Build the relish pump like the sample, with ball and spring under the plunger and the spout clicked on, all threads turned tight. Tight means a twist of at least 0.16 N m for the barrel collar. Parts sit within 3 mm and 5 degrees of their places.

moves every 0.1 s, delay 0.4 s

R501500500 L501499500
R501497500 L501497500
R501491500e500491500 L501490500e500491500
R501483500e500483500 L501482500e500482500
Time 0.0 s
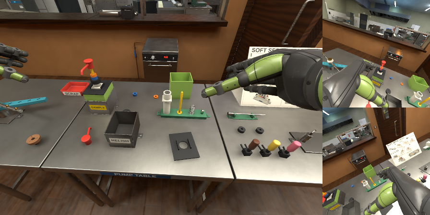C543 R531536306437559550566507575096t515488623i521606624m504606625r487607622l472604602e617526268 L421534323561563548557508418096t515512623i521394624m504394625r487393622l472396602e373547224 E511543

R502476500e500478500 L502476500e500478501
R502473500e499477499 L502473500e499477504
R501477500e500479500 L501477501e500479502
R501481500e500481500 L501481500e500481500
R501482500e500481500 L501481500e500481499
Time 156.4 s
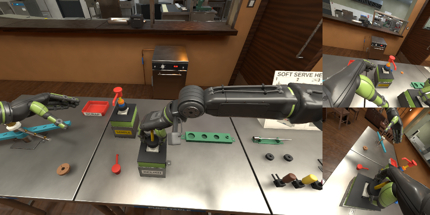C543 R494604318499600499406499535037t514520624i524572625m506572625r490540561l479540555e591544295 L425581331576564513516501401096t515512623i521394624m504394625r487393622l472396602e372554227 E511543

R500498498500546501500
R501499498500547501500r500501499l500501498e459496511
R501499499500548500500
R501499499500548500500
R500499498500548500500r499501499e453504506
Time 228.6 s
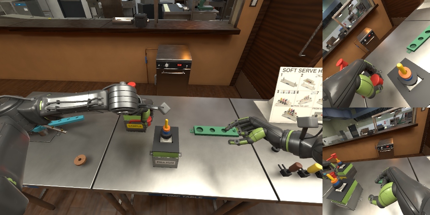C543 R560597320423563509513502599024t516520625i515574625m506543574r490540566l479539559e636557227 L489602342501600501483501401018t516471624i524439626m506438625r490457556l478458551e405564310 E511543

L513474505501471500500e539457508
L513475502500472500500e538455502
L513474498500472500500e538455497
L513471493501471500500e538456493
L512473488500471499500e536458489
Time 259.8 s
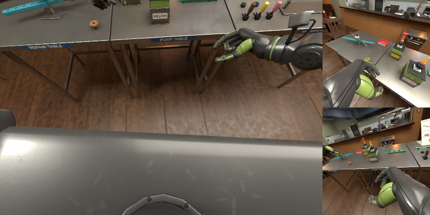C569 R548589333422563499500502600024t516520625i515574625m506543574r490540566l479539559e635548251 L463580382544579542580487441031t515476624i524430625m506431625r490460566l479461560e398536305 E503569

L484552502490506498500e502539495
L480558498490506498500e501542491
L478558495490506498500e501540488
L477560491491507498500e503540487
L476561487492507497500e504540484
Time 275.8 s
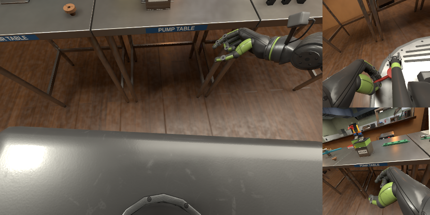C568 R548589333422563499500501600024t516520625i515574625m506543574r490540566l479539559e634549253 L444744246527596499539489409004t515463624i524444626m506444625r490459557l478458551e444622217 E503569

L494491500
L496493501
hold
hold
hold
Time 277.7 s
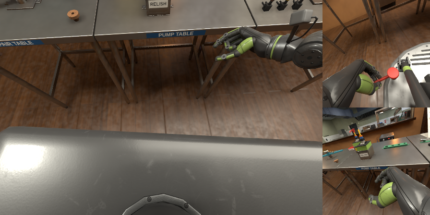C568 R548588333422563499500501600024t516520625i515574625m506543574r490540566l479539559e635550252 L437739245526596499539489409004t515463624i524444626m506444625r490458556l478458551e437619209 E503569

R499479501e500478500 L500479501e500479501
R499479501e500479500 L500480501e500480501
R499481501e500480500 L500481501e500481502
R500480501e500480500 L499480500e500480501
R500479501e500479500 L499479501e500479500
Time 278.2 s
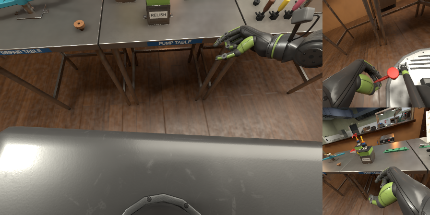C568 R548588333422563499500502600024t516520625i515574625m506543574r490540566l479539559e635549252 L437738245526596499539489409004t515463624i524444626m506444625r490458556l478458551e437618208 E503569

R499480501e500480500 L500480500e500480500
R499481501e500481501 L500481500e500481501
R499481501e500481501 L500481500e500481502
R499484501e500481501 L499484501e501483507
R499490501e500484501 L499489501e501488510
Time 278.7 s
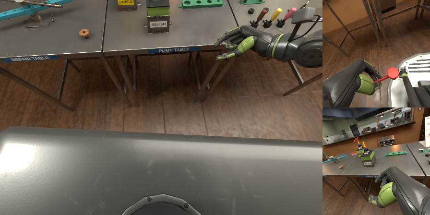C568 R548587333422563499500501600024t516520625i515574625m506543574r490540566l479539559e635549252 L437738245526596499539489409004t515463624i524444626m506444625r490458556l478458551e437618208 E503569

R499496501
hold
L500500500
Lt504482493m500507497r500499500
hold
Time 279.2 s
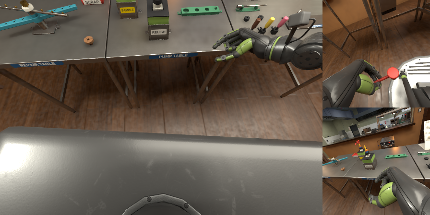C569 R548590333422563499500501600024t516520625i515574625m506543574r490540566l479539559e635549252 L437740245526596499539489409004t515463624i524444626m506444625r490458556l478458551e437619210 E503569

L499499501
L498497506
L497493512
L496488522
L494484532t502483494
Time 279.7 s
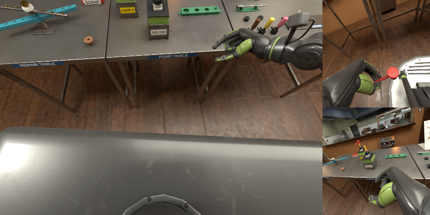C568 R548590333422563499500502600024t516520625i515574625m506543574r490540566l479539559e634549252 L437740245526596499539489409004t516463624i524444626m506444625r490457556l478458551e437619211 E503569

L492480541
L491477547
L491475549
R500499501 L492475549
R505498500 L494473549500501500500
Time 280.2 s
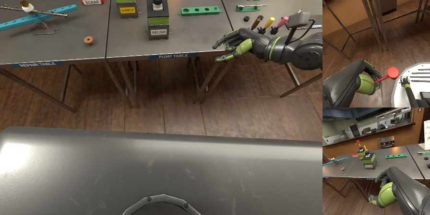C569 R548590333422563499500501600024t516520625i515574625m506543574r490540566l479539559e634549252 L434735257526596499539489409004t516463624i524444626m506444625r490457556l478458551e435617208 E503569

R513497499 L497471547
R522496498 L502468545
R529496498 L506465543501501499500
R533495498 L510463540e485500513
R533495498 L513462536500501499500e489501513
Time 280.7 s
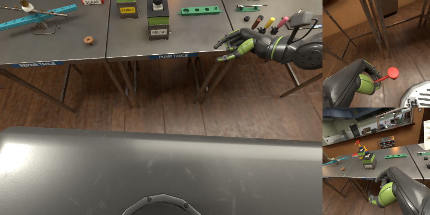C569 R550589333422563499500502600024t516520625i515574625m506543574r490540566l479539559e635548251 L431721283526597499538489408004t515463624i524444626m506444625r490457556l478458551e424616211 E503569

R533495498 L518460533500502500500e496502512
R533495498 L521459530501502500500
R533496498 L523458528501502499500
R533496497 L525458526500502499500
R532495498 L526458525500502499500
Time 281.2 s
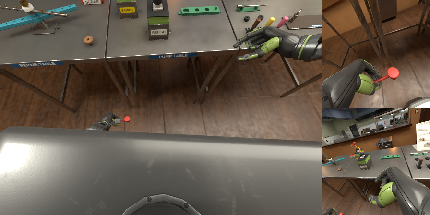C569 R566587332422563499501501600024t516520625i515574625m506543574r490540566l479539559e636548241 L436702305527596499537489408004t515463624i524444626m506444625r490457556l478458551e417616218 E503569

R529495498 L526458525501502499500
R522496498 L526458524501502499500
R514497499 L527458523
R506498500 L528459522500502500500
L530459520e515508533
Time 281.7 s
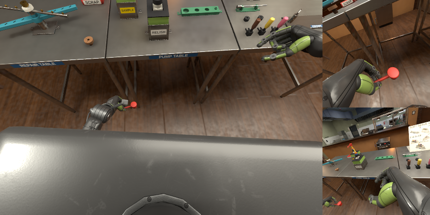C569 R585585331422563500500501600024t516520625i515574625m506543574r490540566l479539559e636547234 L449679320528596499533489406004t515463624i524444626m506444625r490457556l478458551e418619225 E503569

L532460517501502499500
L535461514501502499500e520505534
L538462512e515501539
L539463509500502499500e510496544
L541464506e507492547
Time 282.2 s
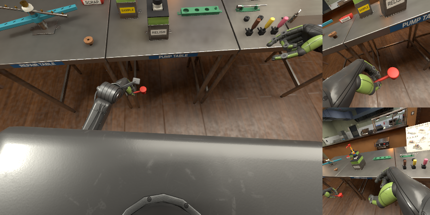C569 R590584331422563500500501600024t516520625i515574625m506543574r490540566l479539559e635547232 L465656332528596499530490405004t515463624i524444626m506444625r490457556l478458551e426623240 E503569

L542466503500501499500e507489549
L543468501501501499500e510485549
L544469498500502499500e515482548
L545470495e520479548
L546471495e524476546
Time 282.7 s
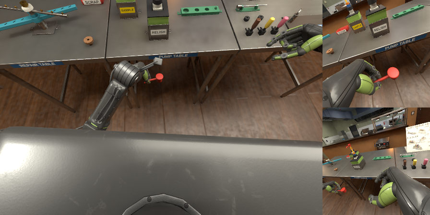C569 R590584331422563499500501600024t516520625i515574625m506543574r490540566l479539559e635547232 L488636338529596499527491404004t515463624i524444626m506444625r490457556l478458551e433623262 E503569

L546472494500501500500e527472543
L546471494e530468540
L546471494500501499500e532464537
L545472494501502499500e533462533
L539475495e530464526
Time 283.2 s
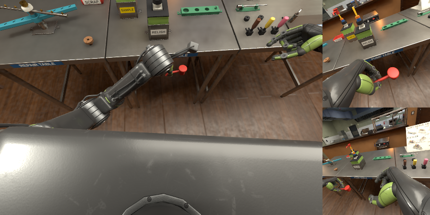C569 R590584331422563499500501600024t516520625i515574625m506543574r490540566l479539559e635547232 L513620337529596499526491404004t515463624i524444626m506444625r490457556l478458551e442613288 E503569

L532479495e526468519
L521485496e518477512
L512491498e511486506
hold
L500498499
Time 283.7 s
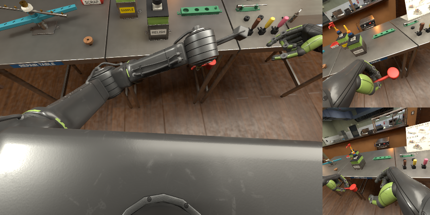C569 R590584331422563499500501600024t516520625i515574625m506543574r490540566l479539559e635547232 L537606334529596499524492403004t515463624i524444626m506444625r490457556l478458551e458594306 E503569

hold
hold
hold
hold
hold
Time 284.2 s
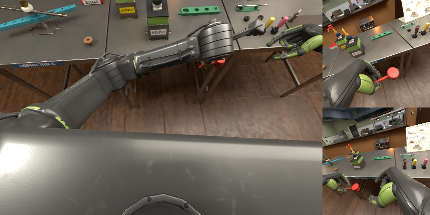C569 R590584331422563499500501600024t516520625i515574625m506543574r490540566l479539559e635547232 L542603334530596499524492403004t515463624i524444626m506444625r490457556l478458551e463587310 E503569

L498498498
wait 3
E501490
E504465
E507434
E510414
E510414
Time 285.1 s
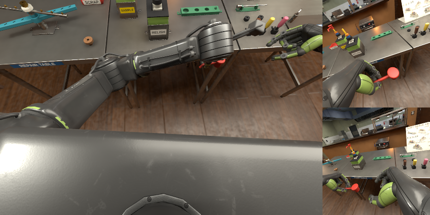C569 R590584331422563499500501600024t516520625i515574625m506543574r490540566l479539559e635547232 L542603333530595499523492403004t515463624i524444626m506444625r490457556l478458551e463587310 E503569

E507438
hold
hold
hold
hold
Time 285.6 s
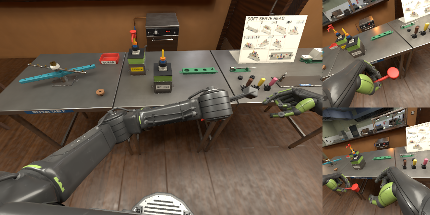C548 R593591322422563503504501600024t516520625i515574625m506543574r490540566l479539559e635553221 L546609326530596498520492402004t515463624i524444626m506444625r490457556l478458551e466593306 E505548

hold
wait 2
B503500500
B509500500
B518500500
B527500500
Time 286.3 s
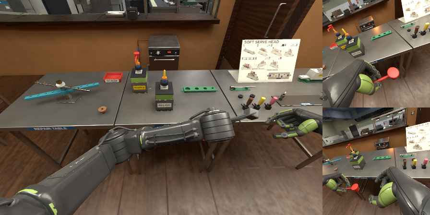C544 R594592320422563503505501600024t516520625i515574625m506543574r490540566l479539559e635555219 L546611325530596497519492402004t515463624i524444626m506444625r490457556l478458551e467595305 E506544

B535500500
B542500500
B547500500
B552500500
B555500500
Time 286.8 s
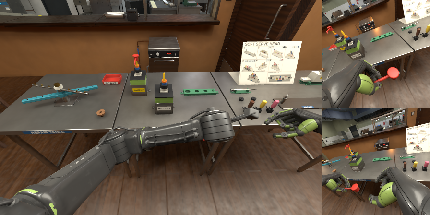C543 R594592321422563503505501600024t516520625i515574625m506543574r490540566l479539559e634555219 L546611326530596498519492402004t515463624i524444626m506444625r490457556l478458551e467595305 E506544

B557500499
B558500499
B558500500
B556500500
B552500500
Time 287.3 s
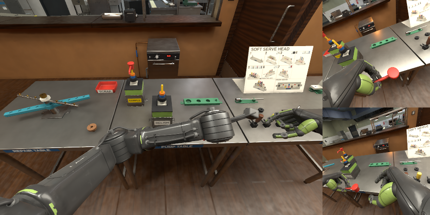C543 R594592321422563503505501600024t516520625i515574625m506543574r490540566l479539559e634555216 L546611325530596498519492402004t515463624i524444626m506444625r490457556l478458551e466595302 E506544

B547500500
R498497497500500500500 B542500500
B536500500
L499498498 B529500500
B521500500
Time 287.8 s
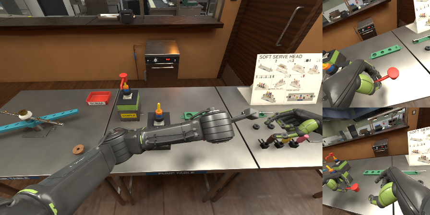C544 R594592320422563503505502600024t516520625i515574625m506543574r490540566l479539559e634555215 L546611325530596497519491402004t515463624i524444626m506444625r490457556l478458551e466595302 E506544

B512500500
hold
hold
hold
hold
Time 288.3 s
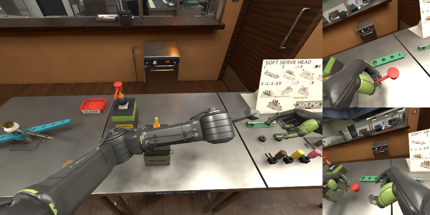C544 R594592319422563503505502600024t516520625i515574625m506543574r490540566l479539559e634555217 L546611324529596497519491402004t515463624i524444626m506444625r490457556l478458551e467595303 E506544

hold
hold
hold
hold
hold
